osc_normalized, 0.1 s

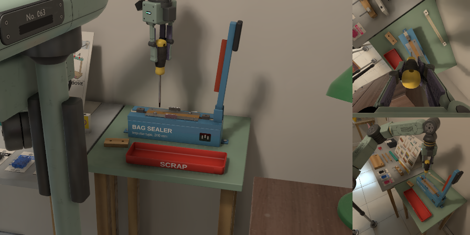R 741 -68 263, -1 -1 -100, 92 -40 -1, 30. Base. Camera -449 -498 642, 87 27 -41, 31 -95 3

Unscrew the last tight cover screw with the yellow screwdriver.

[0.011, -0.022, -0.002, 0.006, 0.004, -0.328, 1.00, 0.000, 0.000, 0.000]
